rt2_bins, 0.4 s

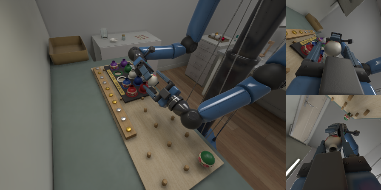R 473 -181 184, 33 94 -10, -69 17 -70, 52. L 474 -174 184, -7 -98 17, -69 17 71, 75. Base. Camera 836 130 511, -53 -53 -66, -74 67 7

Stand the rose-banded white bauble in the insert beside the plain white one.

0 121 98 128 99 129 124 127 135 159 127 155 123 130 51 128 128 128
